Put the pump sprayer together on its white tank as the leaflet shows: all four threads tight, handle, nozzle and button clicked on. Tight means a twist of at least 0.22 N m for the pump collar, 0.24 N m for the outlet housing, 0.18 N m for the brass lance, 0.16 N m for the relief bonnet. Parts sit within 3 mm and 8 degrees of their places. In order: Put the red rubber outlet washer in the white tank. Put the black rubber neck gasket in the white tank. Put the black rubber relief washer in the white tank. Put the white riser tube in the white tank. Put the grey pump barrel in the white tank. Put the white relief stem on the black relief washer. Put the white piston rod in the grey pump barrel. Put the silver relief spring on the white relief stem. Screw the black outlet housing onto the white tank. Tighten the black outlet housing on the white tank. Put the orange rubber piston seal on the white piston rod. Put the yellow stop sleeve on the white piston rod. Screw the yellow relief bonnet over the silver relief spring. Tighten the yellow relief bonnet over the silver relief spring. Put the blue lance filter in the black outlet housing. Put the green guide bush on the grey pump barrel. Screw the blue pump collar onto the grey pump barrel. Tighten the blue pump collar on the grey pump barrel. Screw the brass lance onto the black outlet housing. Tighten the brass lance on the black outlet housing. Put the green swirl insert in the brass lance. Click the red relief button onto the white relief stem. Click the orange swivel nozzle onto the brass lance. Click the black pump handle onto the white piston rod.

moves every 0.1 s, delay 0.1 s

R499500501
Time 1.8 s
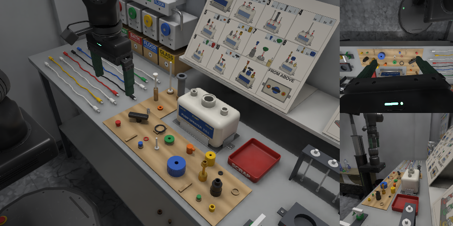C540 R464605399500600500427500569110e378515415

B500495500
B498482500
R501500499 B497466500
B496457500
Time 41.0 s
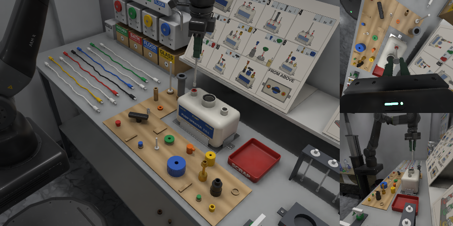C540 R521615456500600500527500596018e435535430

hold
hold
hold
hold
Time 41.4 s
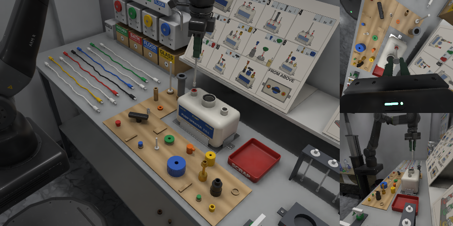C540 R521615456500600500527500596018e435535430

hold
hold
hold
R499507500
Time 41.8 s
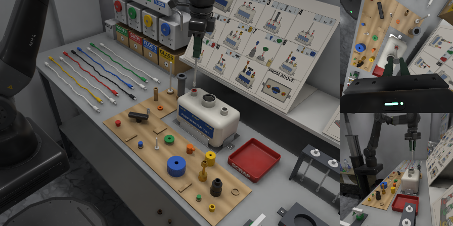C540 R521615456500600500527500596018e435535430

R499513501
R499513501499500500500
R499507500
R498505499
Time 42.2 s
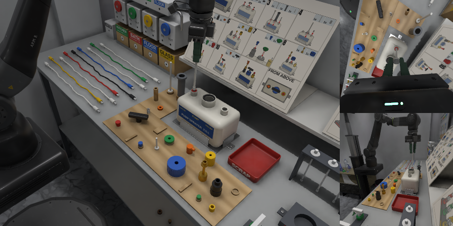C540 R522620456500600499527501596018e436536431

R498504499
R499502500
hold
hold
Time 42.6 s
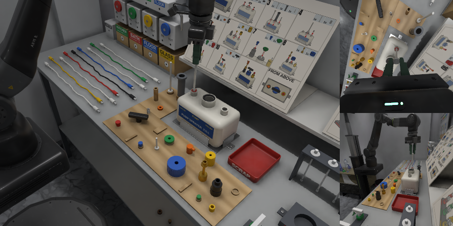C540 R521621456500600499527501596018e436536431

hold
R499509500
R499518500
R499522500
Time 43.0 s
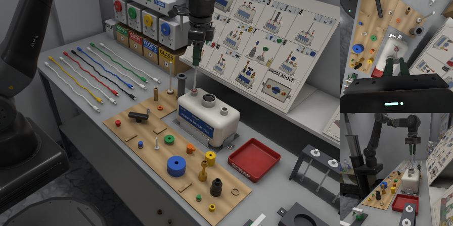C540 R521624456500600499527501596018e437536431

R498520499
R498519499
R499519500
R499520500
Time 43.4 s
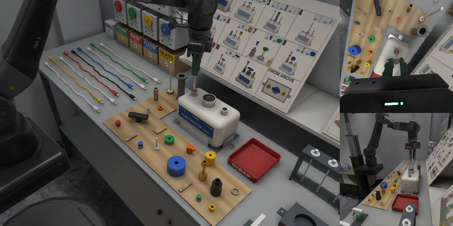C540 R521633456500600499527501596018e439538432

R499520500
R498520500
R498520500
R499517500
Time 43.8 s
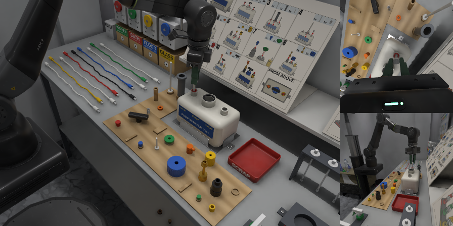C540 R521642456500600499527501596018e442541434

R499513499
R499509499
R499506500
R499506500
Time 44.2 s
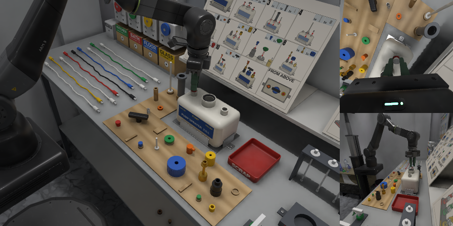C540 R522647456500600499527501596018e444543435

R498506500
hold
R499500500
hold
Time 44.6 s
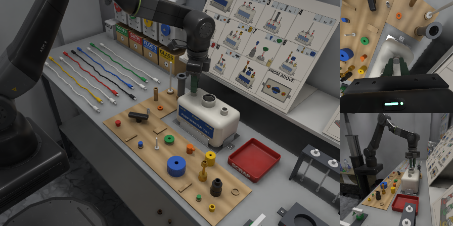C540 R521649456500600499527501596018e444544435

hold
R499500500500500500514
R499500500500500500509
hold
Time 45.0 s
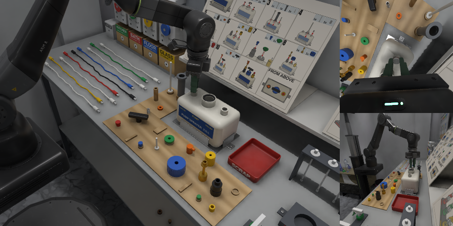C540 R521649456500600499527501596018e444544435

hold
hold
hold
hold
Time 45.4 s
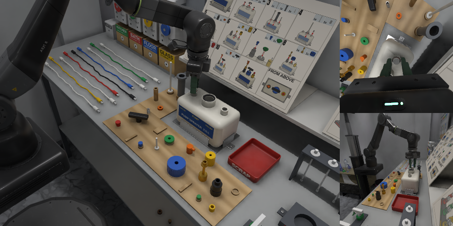C540 R521650456500600499527501596027e445544435

hold
R497486506500500500506
R494476514501500500515
R488482530
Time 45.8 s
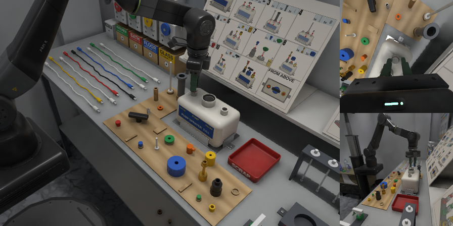C540 R521646458500600499527501596027e444543435

R483498544500500500524
R482507552
R483511549500500500505
R486514538
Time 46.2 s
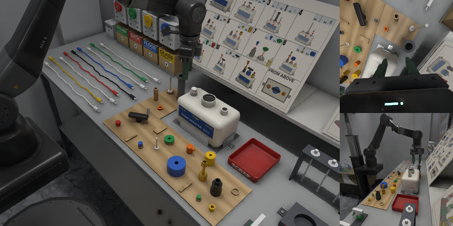C540 R515646476500600499527501596056e440544442

R490514526
R494509513
R497503504501500499500
hold
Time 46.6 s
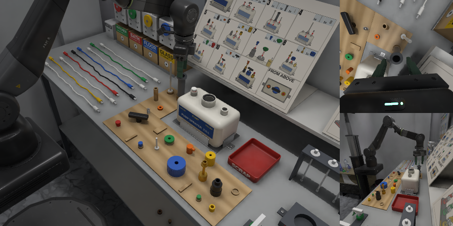C540 R511651486500600499527501596056e439547449

hold
hold
hold
hold
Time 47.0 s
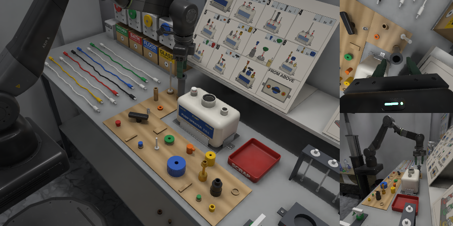C540 R511651486500600500527500596056e439547449

hold
hold
R500499499
hold
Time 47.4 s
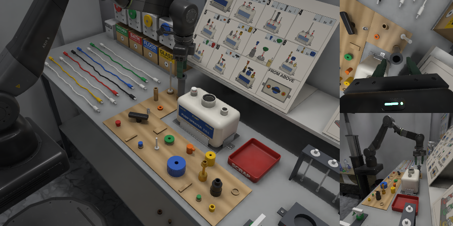C540 R511651486500600500527500596056e439547449

hold
hold
R499506500
R500512500
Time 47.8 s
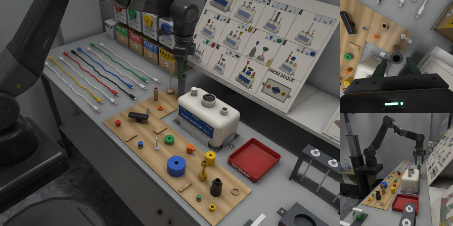C540 R512651486500600500527500596056e439547449

R500512500
R499507499
hold
R499500499
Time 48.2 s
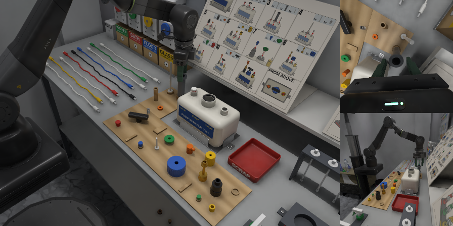C540 R512655486500600500527500596056e440549450

hold
R499500500500500500493
R499499500
hold
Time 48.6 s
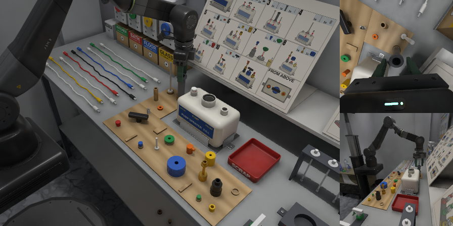C540 R512655486500600500527500596049e440549450

R499499499500500500493
hold
R499499500500500500493
R499499500
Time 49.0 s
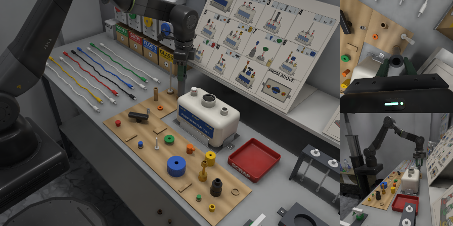C540 R512655486500600500527500596041e440549450

R499499500500500500493
R499499499500500500504
hold
hold
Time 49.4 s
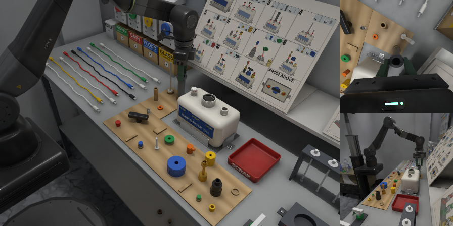C540 R512655486500600500527500596041e440549450

hold
hold
hold
R499487500
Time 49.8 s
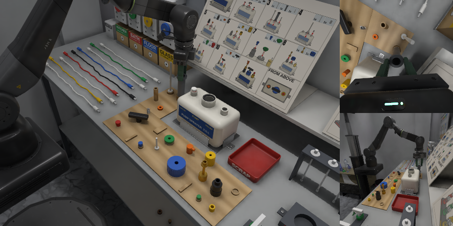C540 R512655486500600500527500596041e440549450

R499475500
R499467500
R500466499
R502460495
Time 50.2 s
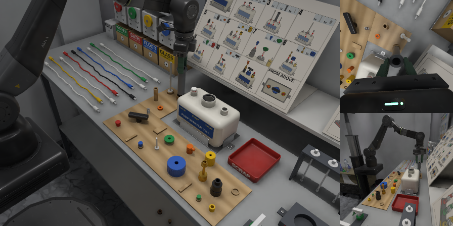C540 R512643486500600500527500596041e437545448

R505455488
R510454477
R514460468
R518468461
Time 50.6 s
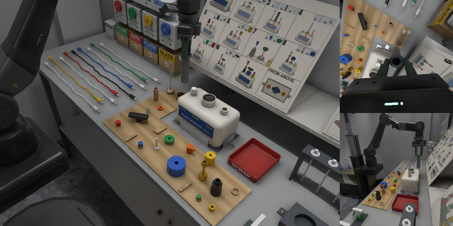C540 R515627479500600500527500596041e435540443

R521473457
R522476455
R522477455
R521478455
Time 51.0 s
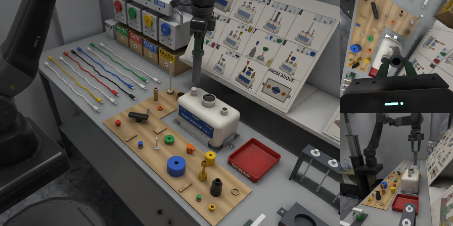C540 R526615458500600500527500596041e438538432

R520481456
R516494466
R510507478
R504509490
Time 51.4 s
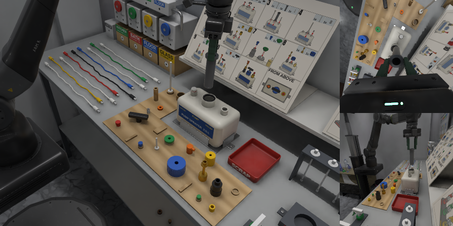C540 R533612444500600500527500596041e443539426

hold
hold
hold
hold
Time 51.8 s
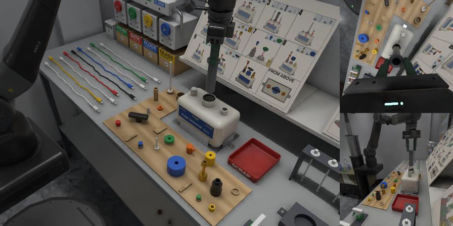C540 R533613443500600500527500596041e443539426

hold
hold
hold
hold
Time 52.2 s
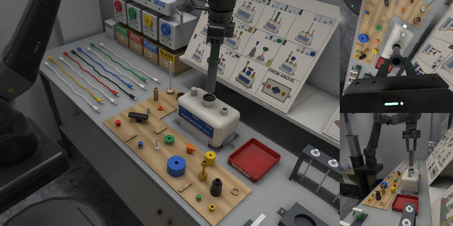C540 R533613443500600500527500596041e443540426

hold
R498499500
hold
hold
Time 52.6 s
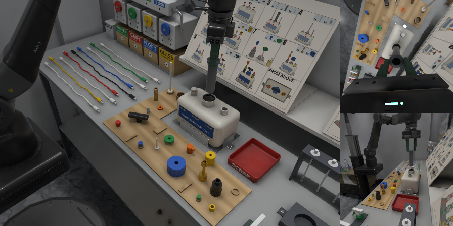C540 R533613443500600500527500596041e443539426

hold
hold
hold
hold
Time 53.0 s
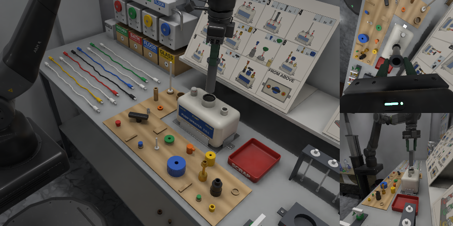C540 R533613443500600500527500596041e443539426

hold
R499507500
R499515500
R498517500
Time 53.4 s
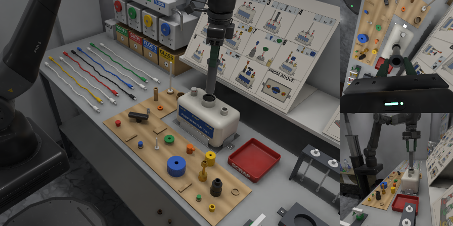C540 R533616443500600500527500596041e444540426

R498513500
R498508500
R499505500
R499504500
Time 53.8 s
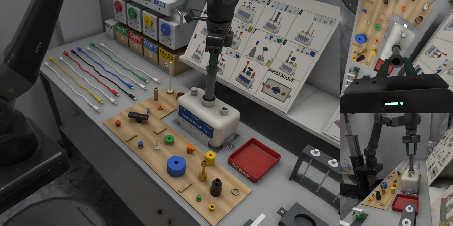C540 R533621443500600500527500596041e444541426

R498504500
hold
hold
hold
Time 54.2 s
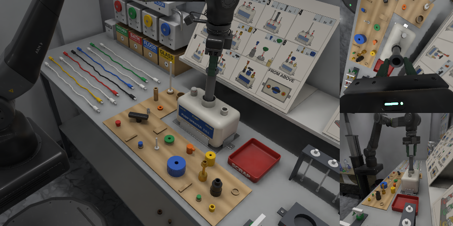C540 R533622443500600500527500596041e445541426

R499510500
R499522500
R499529500
R499528500
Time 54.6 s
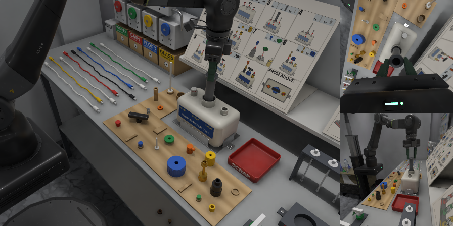C540 R533630443500600500527500596041e446543427

R498529500
R498529500
R498527500
R498524500
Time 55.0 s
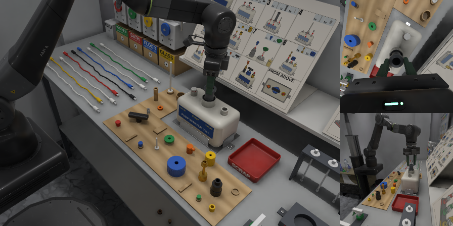C540 R533643443500600500527500596041e450546428

R498517500
R499509500
R499503500
hold
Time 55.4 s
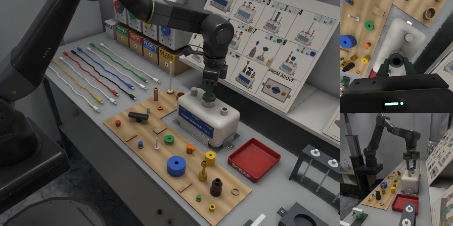C540 R533648443500600500527500596041e451548429

hold
R499500500500500500514
R499500500500500500509
hold
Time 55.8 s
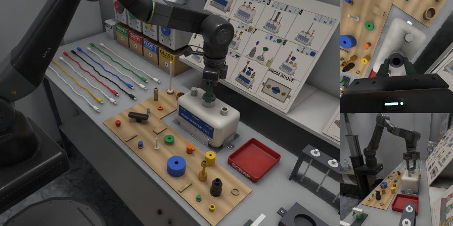C540 R533648443500600500527500596041e451548429

hold
hold
R498498500
hold
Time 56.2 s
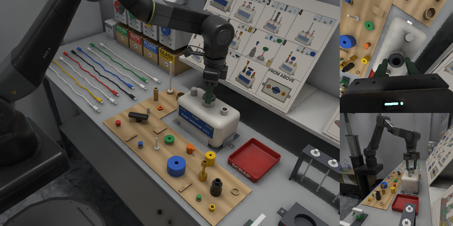C540 R533648443500600500527500596050e452548429

hold
hold
hold
R497485499500500500497
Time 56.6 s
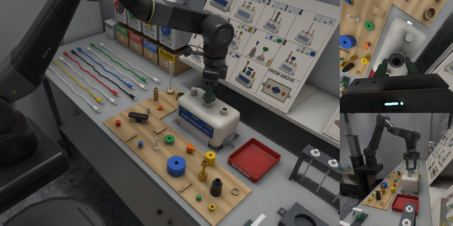C540 R533648443500600500527500596050e451548429

R493474496500500500493
R480478488
R466494480
R459508476
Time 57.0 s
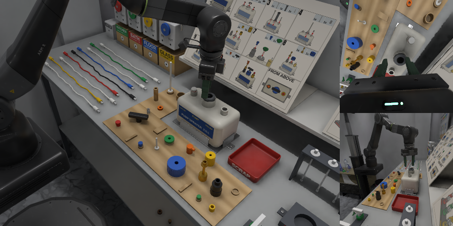C540 R528641440500600500527500596044e447543427

R459516475500500500493
R459521475
R459521476500500500493
R459521476
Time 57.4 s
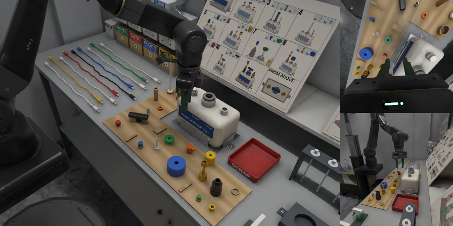C540 R511648429500600500527500596029e438534422

R459521476500500500494
R460524477
R464525479500500500497
R474526485
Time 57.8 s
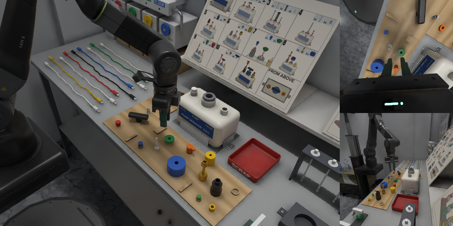C540 R492660418500600501527499596020e433530417

R485523492
R494514497
R498504499
hold
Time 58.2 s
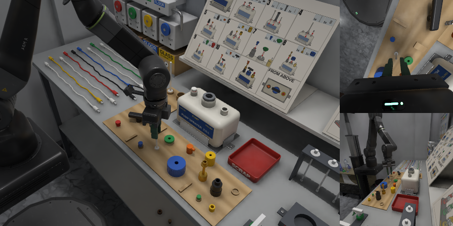C540 R489667416500600500527500596020e435532417

hold
hold
R499500500
hold
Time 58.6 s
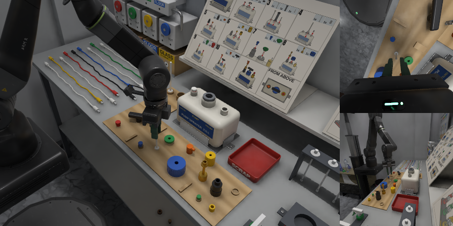C540 R489667416500600500527500596020e435532417

hold
hold
R499508500
R499516500
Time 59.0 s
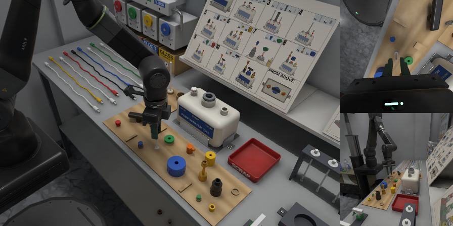C540 R489668416500600500527500596020e436533418

R499520500
R499518500
R499514500
R499509500
